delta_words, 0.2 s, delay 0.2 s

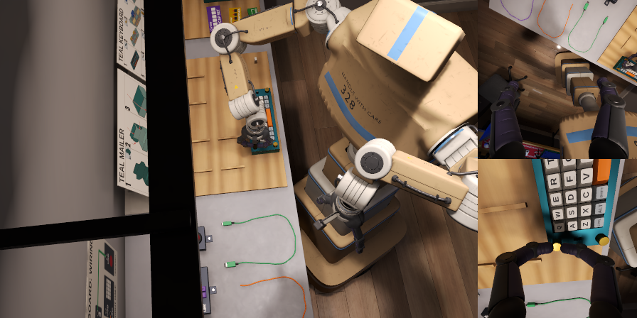R 4 1585 781, 0 100 1, 100 0 -6, 10, tips 0 -14 130, 0 12 131. L 201 1160 361, 0 100 0, -56 0 83, 126, tips 0 75 146, 0 -74 147. Base. Camera 1633, -3 91 42, 100 3 0

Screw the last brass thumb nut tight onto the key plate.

R down 1 cw 55 close 10t500511493i500482488 L right 0 B500500500
